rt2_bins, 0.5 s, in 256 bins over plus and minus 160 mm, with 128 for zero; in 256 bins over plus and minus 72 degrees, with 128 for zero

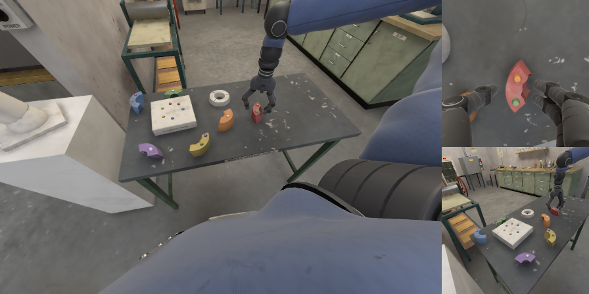R 608 -405 57, -1 0 -100, -55 -83 0, 69, tips 0 -46 176, 15 45 178, -15 45 178. Base. Camera 121 -31 577, 52 -19 -83, -34 -94 0

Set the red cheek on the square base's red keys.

0 128 128 117 128 128 128 210 128 142 128 128 113 128 128 113 128 128 128 128
